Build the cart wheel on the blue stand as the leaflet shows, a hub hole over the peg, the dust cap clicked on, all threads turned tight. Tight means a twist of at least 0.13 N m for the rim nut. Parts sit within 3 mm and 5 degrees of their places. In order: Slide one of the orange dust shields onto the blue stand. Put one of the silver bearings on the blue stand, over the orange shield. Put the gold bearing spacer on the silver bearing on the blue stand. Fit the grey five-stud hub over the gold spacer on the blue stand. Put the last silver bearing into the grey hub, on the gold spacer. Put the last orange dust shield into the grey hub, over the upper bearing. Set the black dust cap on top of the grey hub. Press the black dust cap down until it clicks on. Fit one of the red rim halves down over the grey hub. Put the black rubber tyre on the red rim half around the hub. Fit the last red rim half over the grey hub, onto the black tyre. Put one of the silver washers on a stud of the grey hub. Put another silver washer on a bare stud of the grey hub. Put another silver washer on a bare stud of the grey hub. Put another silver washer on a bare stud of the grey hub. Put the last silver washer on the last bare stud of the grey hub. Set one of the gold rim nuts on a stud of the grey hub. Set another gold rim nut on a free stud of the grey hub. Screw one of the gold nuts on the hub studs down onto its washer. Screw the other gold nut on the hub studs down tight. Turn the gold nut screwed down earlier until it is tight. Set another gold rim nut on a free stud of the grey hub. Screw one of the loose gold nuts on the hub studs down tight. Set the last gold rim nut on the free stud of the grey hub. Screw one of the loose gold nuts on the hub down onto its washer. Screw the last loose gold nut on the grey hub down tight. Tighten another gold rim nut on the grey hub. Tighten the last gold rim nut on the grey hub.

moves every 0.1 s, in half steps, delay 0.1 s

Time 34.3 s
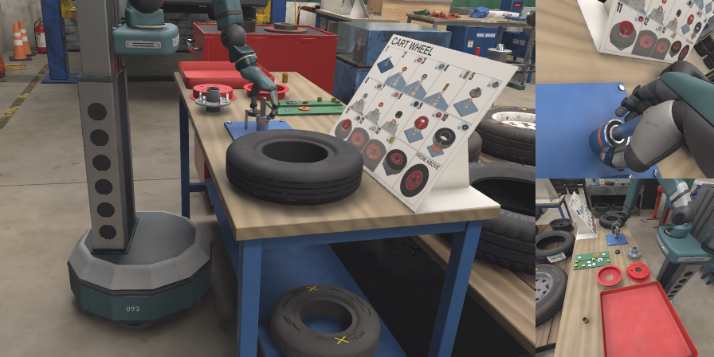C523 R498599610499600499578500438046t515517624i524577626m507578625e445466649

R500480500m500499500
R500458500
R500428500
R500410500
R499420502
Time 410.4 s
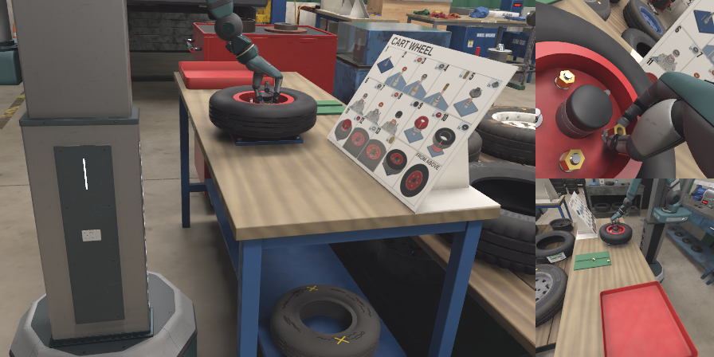C523 R501588598501600497599500511004t516533625i515561625m507545562e431458590

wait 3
R497498500
hold
hold
R500500500
Rt501507498i501492498
Rt500502499i500497499
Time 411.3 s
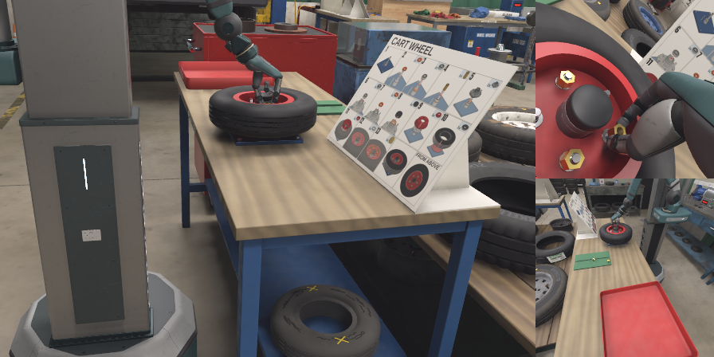C523 R501588598501600497599500511004t516534624i515561625m507545562e431457590

Rt500499500i500501500
Rt500497500i500503500
Rt500495500i500505500
Rt500494500i500505500m500499505
Rt500496500i500503500m500499504
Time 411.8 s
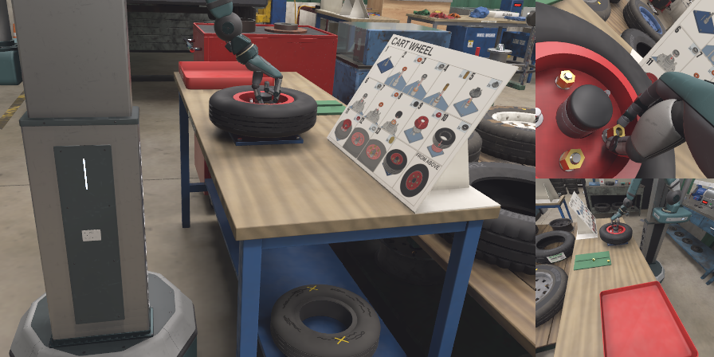C523 R500588598501600497599500511010t516530624i515565625m507545562e431457590

Rm500498508
R500498500m500500504
R500484500
R500470500m500500502
R499466502m500500502
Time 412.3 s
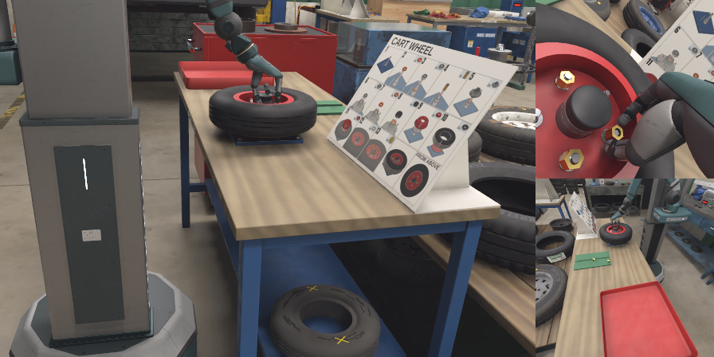C523 R501587598501600497599500511014t515527624i515567626m507543570e430457590

R499470502
R500480500m500500502
Rm499500502
Rm499500502
hold
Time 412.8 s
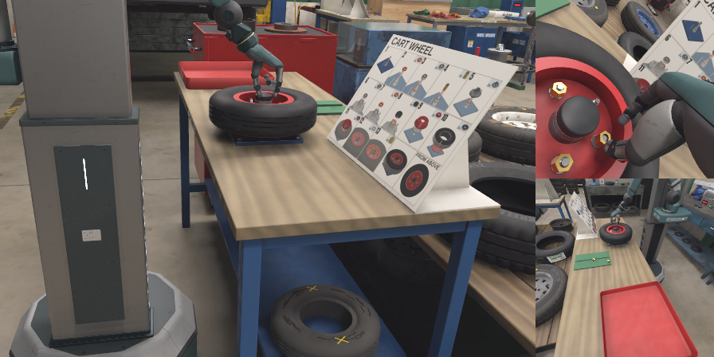C523 R500581598501600497599500511013t515527624i515567626m506543573e425453590

R500498503t500498500i500501500m500501501
R502480510500498500500m500501501
R508462522502496501500
R520456552502492501500
R530464581503488500500
